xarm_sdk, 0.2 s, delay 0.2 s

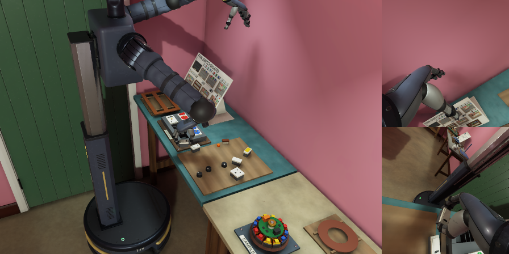R 268 -234 886, 0 1 -100, -93 35 0, 36, tips 15 22 124, 24 73 125, 6 73 125, -10 41 58, -21 40 52. L 607 -65 1371, 0 0 -100, -100 0 0, 96, tips 15 12 123, 21 -106 124, 4 -106 125, -13 -107 122, -28 -104 102. Base. Camera -242 -1384 1853, 35 74 -57, 91 -41 3
right.set_servo_cartesian([267.7, -234.4, 886.3, 179.8, 0.8, -110.8])
right.set_gripper_position(322)
right.move_thumb(15.3, 21.6, 123.9)
right.move_index(23.6, 72.9, 125.4)
right.move_middle(6.2, 73.1, 125.1)
right.move_ring(-9.8, 40.9, 57.9)
right.move_little(-21.4, 40.3, 52.5)
left.set_servo_cartesian([606.7, -65.0, 1371.1, 180.0, 0.0, -90.0])
left.set_gripper_position(850)
left.move_thumb(15.1, 12.0, 123.1)
left.move_index(21.1, -105.7, 124.2)
left.move_middle(4.0, -106.2, 125.3)
left.move_ring(-12.5, -106.9, 121.5)
left.move_little(-28.1, -104.4, 102.2)
base.move(0.0, 0.0, 0.0)

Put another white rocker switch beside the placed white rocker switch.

right.set_servo_cartesian([275.6, -189.8, 901.9, 177.9, 3.3, -145.7])
right.set_gripper_position(194)
right.move_thumb(16.2, 42.1, 118.9)
right.move_index(22.7, 61.9, 123.4)
right.move_middle(5.5, 62.1, 122.1)
right.move_ring(-9.8, 41.9, 55.9)
right.move_little(-21.3, 41.1, 51.7)
left.set_servo_cartesian([606.6, -65.4, 1371.4, 180.0, 0.0, -90.0])
base.move(0.0, -0.1, 0.0)
